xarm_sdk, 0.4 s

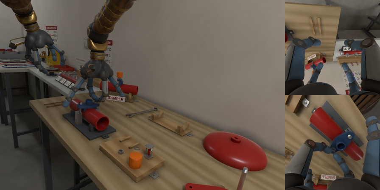R 572 43 980, 0 -1 -100, 2 100 -1, 11, tips 0 -15 162, 131 0 168, 0 15 162, -136 0 166. L 500 406 1087, 39 15 -91, -70 69 -19, 110, tips 0 65 179, 64 0 179, 0 -65 179, -65 0 178. Base. Camera 199 -593 1238, 69 67 -29, 71 -69 9
right.set_servo_cartesian([572.2, 43.0, 979.9, -179.7, 0.1, 178.7])
right.set_gripper_position(47)
right.move_thumb(0.0, -15.1, 161.7)
right.move_index(131.4, 0.1, 168.4)
right.move_middle(0.3, 15.3, 161.8)
right.move_ring(-135.8, -0.2, 166.0)
left.set_servo_cartesian([499.6, 405.7, 1086.7, -168.1, 22.0, -129.9])
left.set_gripper_position(477)
left.move_thumb(0.0, 64.6, 178.8)
left.move_index(64.4, 0.2, 178.6)
left.move_middle(0.0, -64.6, 178.6)
left.move_ring(-64.6, 0.3, 178.5)
base.move(0.0, 0.0, 0.0)

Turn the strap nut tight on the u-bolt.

right.set_servo_cartesian([571.4, 41.3, 979.3, -180.0, 0.4, 134.7])
right.set_gripper_position(0)
right.move_thumb(0.0, -8.8, 157.7)
right.move_index(118.5, 0.1, 175.4)
right.move_middle(-0.7, 4.5, 155.0)
right.move_ring(-126.0, -0.2, 172.5)
left.set_servo_cartesian([499.6, 405.8, 1086.5, -168.2, 22.0, -129.9])
left.set_gripper_position(479)
left.move_thumb(0.0, 64.4, 178.7)
left.move_index(64.5, 0.2, 178.6)
left.move_middle(0.0, -64.9, 178.6)
left.move_ring(-64.9, 0.3, 178.5)
base.move(-0.1, 0.0, 0.0)
